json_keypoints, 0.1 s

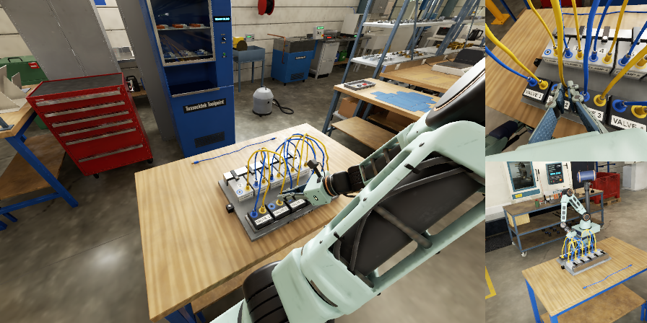R 311 -266 109, 62 32 -72, 46 -89 0, 9. Base. Head -29 40. Camera -6 93 659, 67 -38 -64, -49 -87 0
{"arm": {"points": [236.6, -304.7, 195.1, 304.4, -253.7, 109.1, 317.6, -279.0, 109.2]}, "base": [0.0, 0.0, 0.000], "head": [-0.514, 0.699]}

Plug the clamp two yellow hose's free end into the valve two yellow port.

{"arm": {"points": [236.8, -304.6, 188.3, 306.4, -257.5, 102.1, 315.6, -275.2, 102.2]}, "head": [-0.512, 0.698]}
